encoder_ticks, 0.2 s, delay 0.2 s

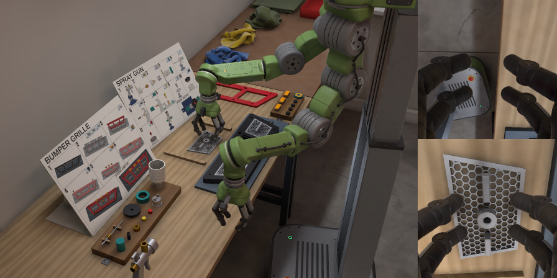R joints -17 4 38 45 147 106 1, 515 -66 46, -1 0 -100, -95 30 1, 44, tips 18 -30 147, 18 30 147, -18 30 147, -18 -30 147. L joints 47 -11 41 75 132 132 -111, 346 481 117, 0 0 -100, 96 -27 0, 29, tips 18 23 146, 18 -23 146, -18 -23 146, -18 23 146. Torso joints 833. Base. Camera 225 1590 1209, 14 -80 -58, -99 -17 0
1858,2092,2480,2564,3717,3251,2054,44,18,-30,147,18,30,147,-18,30,147,-18,-30,147,2582,1919,2519,2898,3546,3552,787,29,18,23,146,18,-23,146,-18,-23,146,-18,23,146,833,0,0,2048

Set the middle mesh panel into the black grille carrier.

1857,2102,2462,2559,3726,3229,2066,44,19,-30,147,18,30,147,-18,30,147,-18,-30,147,2582,1920,2519,2897,3545,3552,788,30,18,23,146,18,-24,146,-18,-24,147,-18,24,147,833,0,0,2048
